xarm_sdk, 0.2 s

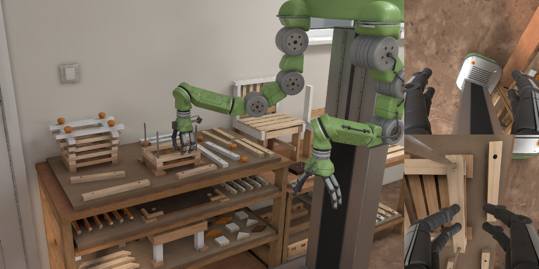R 477 -402 126, 1 -4 -100, -4 100 -4, 36, tips 19 -26 146, 18 26 146, -18 26 147, -18 -26 147. L 265 190 110, 0 0 -100, 34 -94 0, 126, tips 18 74 147, 18 -74 147, -18 -74 147, -18 74 147. Base. Camera 1238 1080 770, -47 -82 -33, -87 50 1
right.set_servo_cartesian([476.6, -402.0, 126.0, -177.8, 0.2, -177.6])
right.set_gripper_position(245)
right.move_thumb(18.5, -26.1, 146.2)
right.move_index(18.4, 26.2, 146.4)
right.move_middle(-18.4, 26.4, 146.7)
right.move_ring(-18.4, -26.2, 146.7)
left.set_servo_cartesian([265.1, 190.1, 110.1, -179.9, 0.1, 20.2])
left.set_gripper_position(850)
left.move_thumb(18.4, 74.0, 146.6)
left.move_index(18.4, -74.1, 146.5)
left.move_middle(-18.4, -74.1, 146.5)
left.move_ring(-18.4, 74.1, 146.5)
base.move(0.0, 0.0, 0.0)

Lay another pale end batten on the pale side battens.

right.set_servo_cartesian([444.4, -363.1, 114.3, -176.7, 0.0, -176.6])
right.move_thumb(18.5, -25.4, 146.2)
right.move_index(18.4, 26.3, 146.4)
right.move_middle(-18.4, 26.5, 146.6)
right.move_ring(-18.4, -25.8, 146.6)
left.set_servo_cartesian([265.2, 190.2, 110.1, -180.0, 0.0, 20.2])
base.move(-0.1, 0.0, 0.0)
